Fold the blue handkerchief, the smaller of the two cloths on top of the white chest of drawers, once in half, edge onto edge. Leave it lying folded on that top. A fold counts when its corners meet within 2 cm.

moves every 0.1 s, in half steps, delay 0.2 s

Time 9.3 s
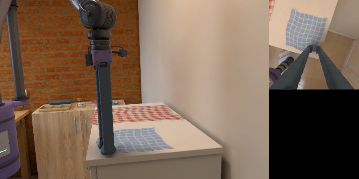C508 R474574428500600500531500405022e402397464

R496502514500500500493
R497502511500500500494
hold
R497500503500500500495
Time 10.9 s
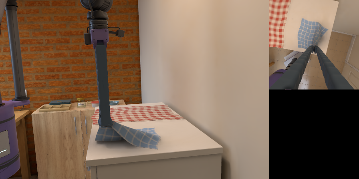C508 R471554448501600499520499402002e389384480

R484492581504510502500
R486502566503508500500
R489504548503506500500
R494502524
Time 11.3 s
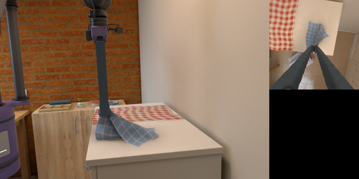C508 R469552463500600499513499401002e386380487

hold
hold
hold
hold
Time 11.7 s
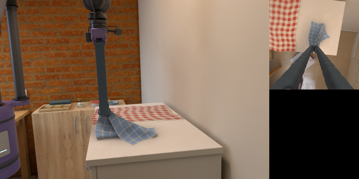C508 R468553468500600500511500401002e385380489

hold
hold
hold
R495504510
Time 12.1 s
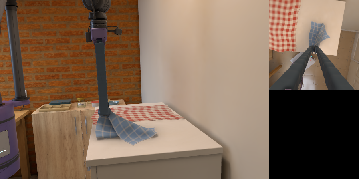C508 R468553468500600500511500401002e385380489

R490512519
R486522529500498500500
R484528536
R485536535500498500500
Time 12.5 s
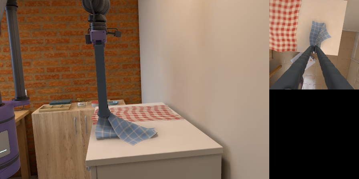C508 R466555471500600500511500401002e386380490

R491540532
R493544525501498499500
R495544515501496499500
R497536508
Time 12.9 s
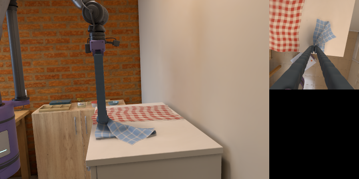C508 R464564478500600499513499401002e389381493

R498526504
R497512503
hold
hold
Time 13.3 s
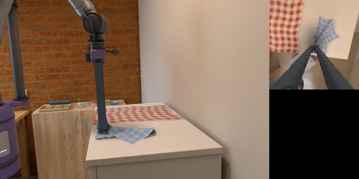C508 R463572479500600500515500401002e394384492

hold
hold
hold
R500498500
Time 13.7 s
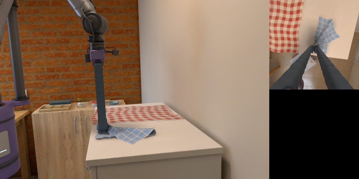C508 R463572479500600500514500401002e394384492

hold
R499498499
hold
hold
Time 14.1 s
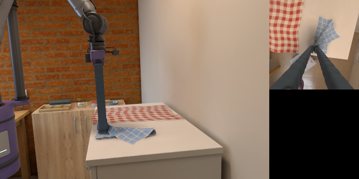C508 R464572479500600500514500401002e394384492

hold
R499496501500500500512
R500494500500500500526
R500492500
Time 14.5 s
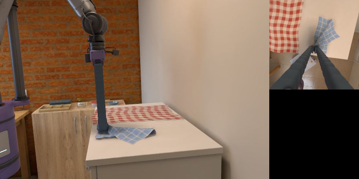C508 R463572479500600500514500401002e394384492

R499490501500500500516
R499480501
R500470500
R501466499500506500500
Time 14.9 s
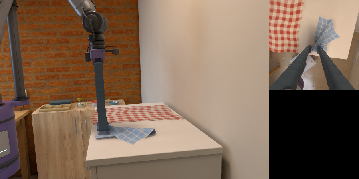C508 R464570479500600500514500401036e392383493

R507468493500516500500
R520466480500524500500
R530464468501532501503
R538470458501534501500
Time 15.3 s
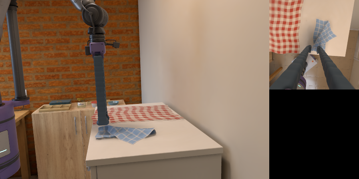C508 R466563477500600500504500400036e389381492

R542478454500534500505
R544484456499534499500
R544488456499534499500
R544492456499536499500
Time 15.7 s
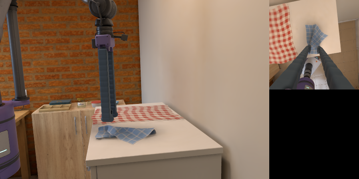C508 R475558467500600501477501403041e393385487

R544496453499536499500
R542498454499534499500
R542500454499534499504
R542506454499534499500
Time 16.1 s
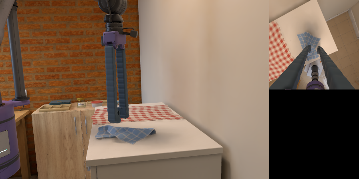C508 R485557457499600501452501412041e400390482

R541510458497532497500
R530514471497526497500
R518514481499518499500
R508508491499510499500
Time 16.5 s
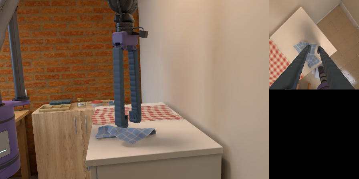C508 R493559449499600501434500425045e406395478

hold
hold
hold
R496514504499502499500
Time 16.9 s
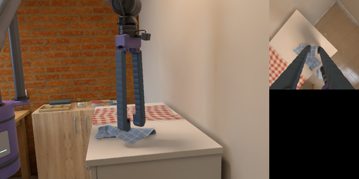C508 R495561447500600500429500430045e409398476

R493532507500506500500
R494538505500506500500
R496538501500504500500
R499530501
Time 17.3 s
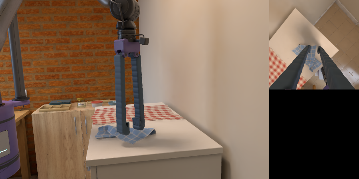C508 R494566448500600500427500432045e410399476

R497522503
R499516501
R499512501
R503504506
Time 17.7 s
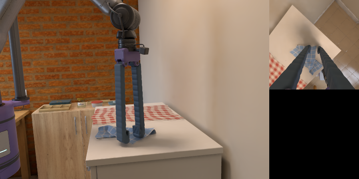C508 R494574448500600500426500432045e413402475

R505502509500502500489
R509502510
R508502509499500501481
R508502509
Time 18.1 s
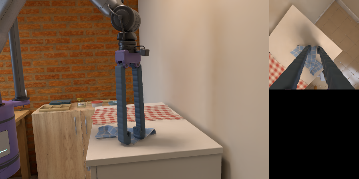C508 R496574449500600501426501433034e414403475

R508502512500500500490
R508502512500500500490
R507502510499500501493
R507502507499500501494
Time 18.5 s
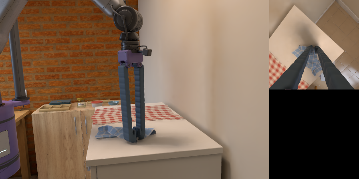C508 R498574451500600500426500433012e415403476

R503502506
R500502503500500500495
hold
hold
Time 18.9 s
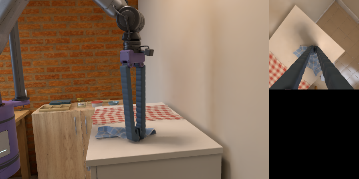C508 R499574452500600500426500433002e416404477

hold
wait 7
R499492501500492500500
R498482504500484500500
R500468506500478500500
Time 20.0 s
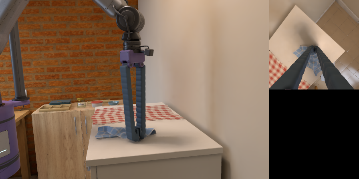C508 R499574452500600500428500431001e415404477

R501456507500472500500
R498452510500470500500
R499454511500468500500
R501456513499468501500
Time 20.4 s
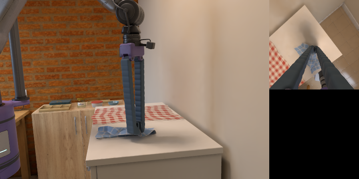C508 R499566453500600500443500418001e412400479

R501456516499468501500
R500458518501468501500
R499460520500470500500
R500464524500470500500
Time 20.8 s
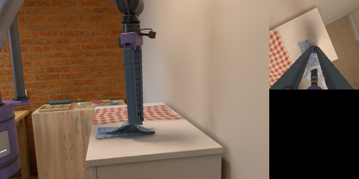C508 R499558456500600500462500407001e410397481

R501466531500468500500
R505476536501468501500
R506488540501470501500
R508498542501470501500
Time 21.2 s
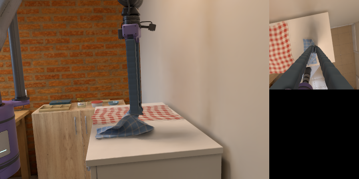C508 R500550463500600500488500401001e407394485

R508504542501470499500
R505506533501474499500
R502504523501482499500
R501500513501492499500
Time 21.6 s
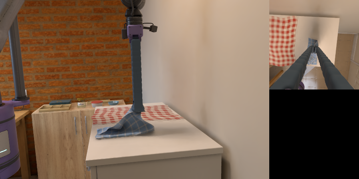C508 R501551471500600500508500400001e408395489

hold
R499496501500500500500
hold
hold
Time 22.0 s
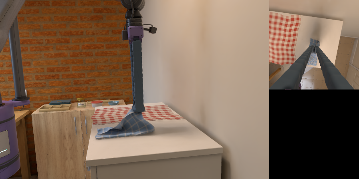C508 R502552473500600500514500401001e408394490

hold
hold
hold
hold
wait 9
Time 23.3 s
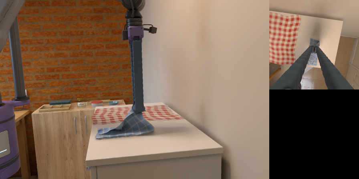C508 R502552473500600500514500401001e408395490

hold
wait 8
R499500511
R503504524
R505508536
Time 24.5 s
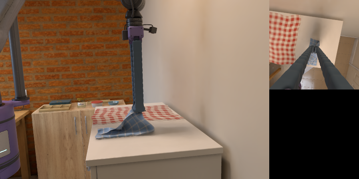C508 R502552473500600501514501401001e408395490

R506512543
R507520544
R506526540
R505524530
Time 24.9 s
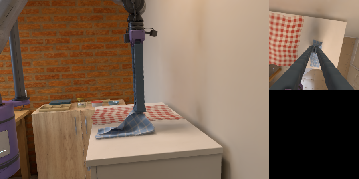C508 R503555481500600500514500401001e410395493

R503514519
R501506510
hold
hold
